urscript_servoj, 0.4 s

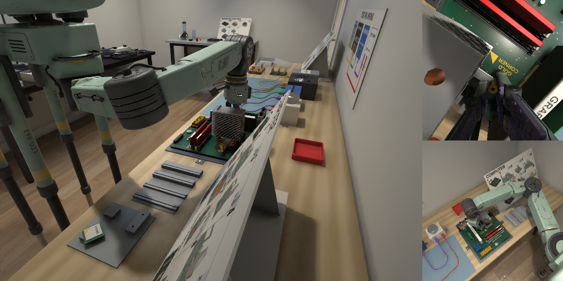R joints 31 101 -80 110 -77 98 -133, 638 187 59, 0 -4 -100, -56 82 -4, 11. Torso joints 618. Base. Camera 824 -479 410, -32 80 -51, 93 37 1
servoj([0.5355, 1.7564, -1.3910, 1.9193, -1.3441, 1.7163, -2.3296])
rq_move(233)
set_torso([0.618])
set_base([0.000, 0.000, 0.0000])

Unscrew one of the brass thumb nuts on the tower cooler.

servoj([0.5249, 1.7249, -1.3697, 1.9136, -1.3643, 1.7523, -2.7642])
rq_move(201)
